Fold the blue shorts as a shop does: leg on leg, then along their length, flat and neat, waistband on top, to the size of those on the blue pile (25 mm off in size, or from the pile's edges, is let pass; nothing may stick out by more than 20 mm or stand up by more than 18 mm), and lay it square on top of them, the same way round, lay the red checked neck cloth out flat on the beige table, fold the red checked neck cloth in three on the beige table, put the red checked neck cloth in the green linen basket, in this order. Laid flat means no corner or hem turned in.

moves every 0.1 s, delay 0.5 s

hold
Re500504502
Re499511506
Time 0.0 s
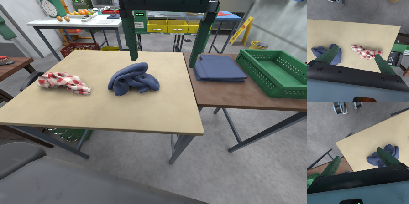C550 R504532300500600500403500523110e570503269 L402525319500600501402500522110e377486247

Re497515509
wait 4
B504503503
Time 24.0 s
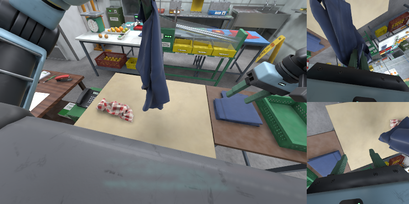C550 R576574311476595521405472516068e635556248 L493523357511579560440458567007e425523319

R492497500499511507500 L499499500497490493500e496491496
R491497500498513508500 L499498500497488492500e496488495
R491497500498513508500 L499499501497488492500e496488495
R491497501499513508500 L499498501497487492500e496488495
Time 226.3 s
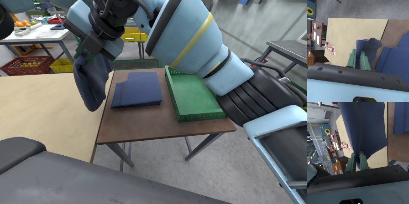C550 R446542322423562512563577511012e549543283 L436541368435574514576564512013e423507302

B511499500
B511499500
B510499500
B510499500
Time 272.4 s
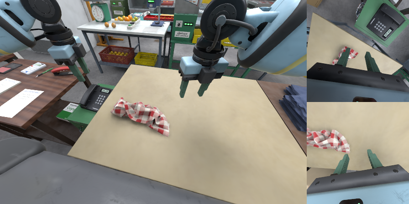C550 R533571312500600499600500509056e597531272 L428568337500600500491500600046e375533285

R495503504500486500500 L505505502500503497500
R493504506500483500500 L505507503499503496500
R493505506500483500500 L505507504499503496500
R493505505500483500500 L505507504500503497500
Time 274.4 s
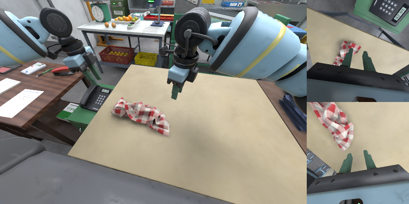C550 R522578319500600499551500586035e585537278 L436579341519598496508502600030e375539287

R493505504500484500500 L504506500500502497500
R493504504500484500500 L504505500500502497500
R493504504500483500500 L503504501500501497500
R493504504500483500500 L504504501500501497500
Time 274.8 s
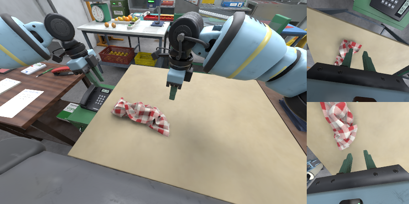C550 R519580321500600500528500596035e581538279 L438582341524597494513503599030e375540287

R493503503500484500500 L503504501500501497500
R493503504500484501500 L503504501500501498500
R492504504500483501500 L503504501500501498500
R492504503500483500500 L504504501500501497500
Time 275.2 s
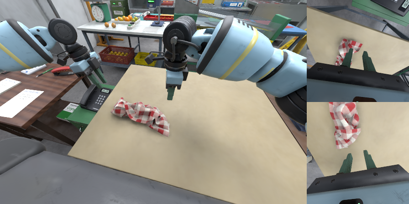C550 R516582323500600500504500600035e578539280 L440584342528596493516502599030e375542287

R493504503500483500500 L504504501500501497500
R493504504501483500500 L504505500500501497500
R493505504501484500500 L504506500499502497500
R493506503500484500500 L504507500
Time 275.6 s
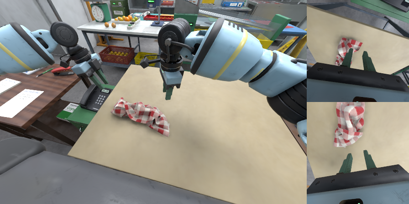C550 R513584325500600500479500598035e575540281 L441586342531595493517502598030e375543287

R493507503500483500500 L505507500500501498500e500500500
R493507502500483500500 L505508499500501497500
R494508502500484500500 L505508499500501497500
R494509502500484500500 L506510499500501497500
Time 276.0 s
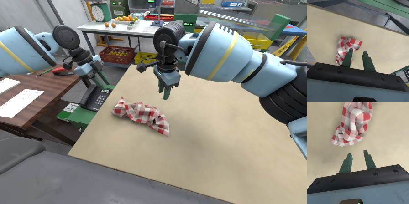C550 R510586326500600500455500589035e571541282 L443588342535593492519501598030e375544288

R494512502500484500500 L509514498500501497500
R494521502500490500500 L512524497
R495529502500495500500 L515531496
R497521501 L511522497
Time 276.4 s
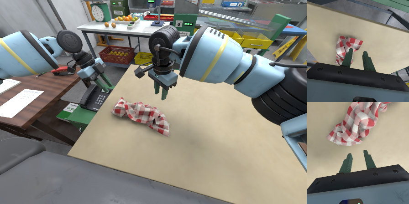C550 R507588327500600500434500575035e568542282 L445591342539592491521501598030e375545288

R499508500 L505508499
hold
L500500500500501500500
hold
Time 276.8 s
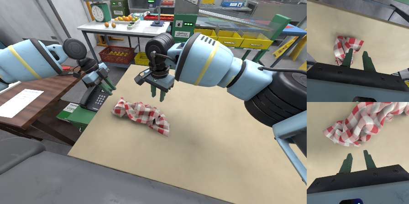C550 R504596328500600500422500562035e566547283 L449599341541591491522500598030e377549289

hold
hold
hold
R500499499
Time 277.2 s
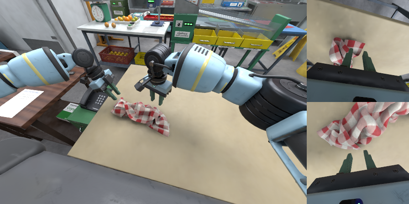C550 R504599328500600500421500561035e566548283 L451603341541591491522500598030e377550289

hold
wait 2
R500507500 L502504499
R500514500 L504509498
R500518501 L506511498
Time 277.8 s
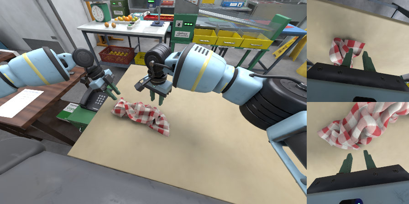C550 R504599328500600500421500561035e566547283 L451603341541591490523500597030e377550289

R500518501 L506511499e502499502
R499518500 L505511499e502499502
R499518500501501500500 L505511499e502503501
R500517501 L506512499
R500516500500500500500 L506512499
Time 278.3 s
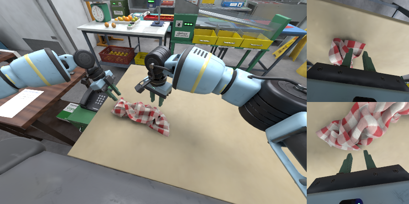C550 R504603328500600500421500561035e566550283 L452605340541591490523500597030e378551290

R500511500 L503508499500499500500
hold
hold
hold
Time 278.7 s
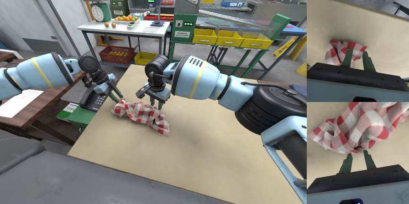C550 R504611328500600501422500562035e566554282 L454610340541591490523500597030e379552291

R500500500 L500501500
R500501500
R500502500 L501502500
R500503500
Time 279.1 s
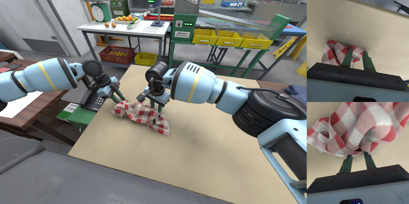C550 R504615328500600500421500562035e565556282 L456613340541591491522500598030e380553291

R500503500
R500504500 L500503500
hold
R500503500
L501503500
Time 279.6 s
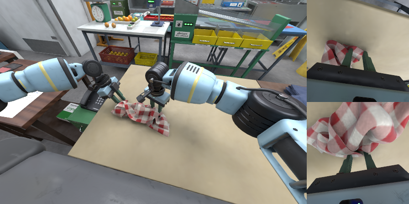C550 R504615328500600500421500562035e565556282 L456613340541591491522500598030e380553291

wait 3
R500503500500500500492 L500503500500500500492
hold
R500502500500500501492
L500503500500500500492
R500503501500500500492
L500503500501500500494
